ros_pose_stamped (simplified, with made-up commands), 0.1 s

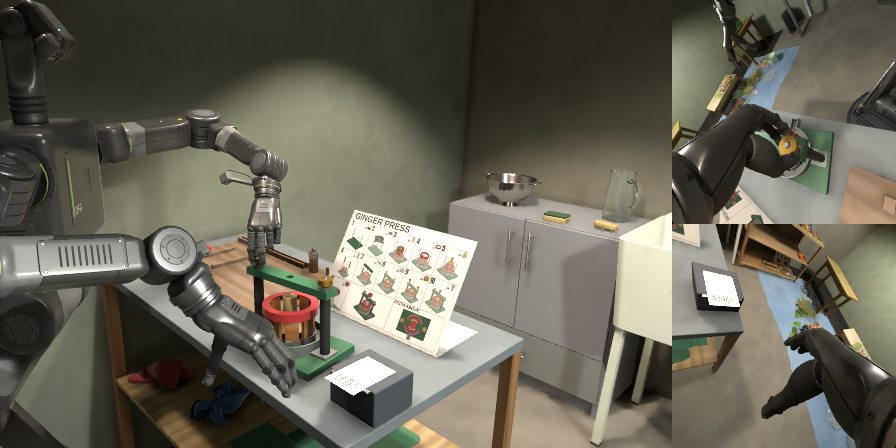R 402 -404 990, 0 0 -100, 99 -17 0, 96, tips 15 -12 123, 21 106 124, 4 106 125, -13 107 122, -28 104 102. L 415 88 1003, 0 0 -100, 13 99 0, 22, tips 23 -28 124, 25 -67 126, 3 -63 124, -10 -41 57, -21 -40 52. Base. Camera 435 -1117 1434, 13 95 -28, 99 -13 1
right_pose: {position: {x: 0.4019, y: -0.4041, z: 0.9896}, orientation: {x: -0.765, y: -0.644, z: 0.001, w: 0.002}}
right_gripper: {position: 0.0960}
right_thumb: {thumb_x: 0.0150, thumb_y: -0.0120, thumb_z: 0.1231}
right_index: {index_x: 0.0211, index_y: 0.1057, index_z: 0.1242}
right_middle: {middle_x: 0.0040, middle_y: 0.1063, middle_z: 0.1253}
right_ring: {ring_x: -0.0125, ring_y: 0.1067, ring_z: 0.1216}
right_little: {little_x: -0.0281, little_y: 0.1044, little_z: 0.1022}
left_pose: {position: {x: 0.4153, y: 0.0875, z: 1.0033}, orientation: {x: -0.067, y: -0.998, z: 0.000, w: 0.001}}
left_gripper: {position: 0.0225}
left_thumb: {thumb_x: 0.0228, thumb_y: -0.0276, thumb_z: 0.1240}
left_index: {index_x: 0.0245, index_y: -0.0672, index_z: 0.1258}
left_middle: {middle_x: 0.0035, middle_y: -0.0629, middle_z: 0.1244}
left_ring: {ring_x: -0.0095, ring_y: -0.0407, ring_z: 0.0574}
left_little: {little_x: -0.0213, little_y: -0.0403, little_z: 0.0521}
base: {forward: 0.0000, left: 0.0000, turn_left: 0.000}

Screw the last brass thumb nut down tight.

right_pose: {position: {x: 0.4016, y: -0.4043, z: 0.9897}, orientation: {x: -0.765, y: -0.644, z: 0.000, w: 0.002}}
right_thumb: {thumb_x: 0.0149, thumb_y: -0.0120, thumb_z: 0.1231}
left_pose: {position: {x: 0.4134, y: 0.0870, z: 1.0039}, orientation: {x: -0.073, y: -0.997, z: -0.001, w: 0.000}}
left_gripper: {position: 0.0226}
left_thumb: {thumb_x: 0.0228, thumb_y: -0.0265, thumb_z: 0.1240}
left_index: {index_x: 0.0246, index_y: -0.0682, index_z: 0.1258}
left_middle: {middle_x: 0.0035, middle_y: -0.0640, middle_z: 0.1244}
left_ring: {ring_x: -0.0095, ring_y: -0.0407, ring_z: 0.0584}
left_little: {little_x: -0.0208, little_y: -0.0400, little_z: 0.0524}
base: {forward: 0.0000, left: -0.0001, turn_left: 0.000}
